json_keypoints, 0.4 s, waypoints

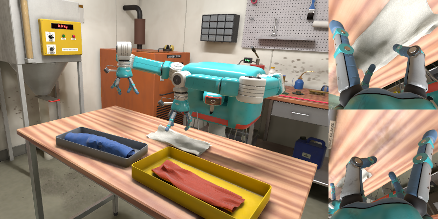R 419 -337 184, 0 0 -100, -100 -2 0, 42, tips 0 -28 123, 93 0 112, 0 28 123, -92 0 112. L 390 -4 77, 0 0 -100, 2 -100 0, 60, tips 0 37 123, 92 0 112, 0 -36 123, -97 0 108. Base. Camera 1237 571 450, -75 -59 -28, -63 78 4
{"right": {"points": [419.3, -337.4, 303.8, 450.6, -336.6, 183.8, 388.3, -338.0, 183.7], "thumb": [0.0, -28.0, 123.2], "index": [92.7, 0.0, 111.6], "middle": [0.0, 27.7, 123.1], "ring": [-92.2, 0.0, 112.1]}, "left": {"points": [390.7, -4.0, 196.8, 391.0, -43.4, 76.6, 389.8, 36.2, 76.9], "thumb": [0.0, 36.6, 123.1], "index": [92.5, 0.0, 111.8], "middle": [0.0, -36.5, 123.0], "ring": [-96.6, 0.0, 108.1]}, "base": [0.0, 0.0, 0.000]}

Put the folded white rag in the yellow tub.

{"right": {"points": [419.2, -337.5, 303.7, 450.5, -336.6, 183.8, 388.2, -338.0, 183.7], "thumb": [0.0, -28.5, 123.5], "index": [95.9, 0.0, 108.1], "middle": [0.0, 27.9, 123.4], "ring": [-96.1, 0.0, 108.1]}, "left": {"points": [391.3, -1.6, 133.3, 391.6, -41.1, 13.1, 390.4, 38.5, 13.4], "thumb": [0.0, 36.5, 123.1], "index": [96.5, 0.0, 108.1], "middle": [0.0, -36.1, 123.0], "ring": [-97.6, 0.0, 108.0]}, "base": [-0.2, 0.0, 0.000]}
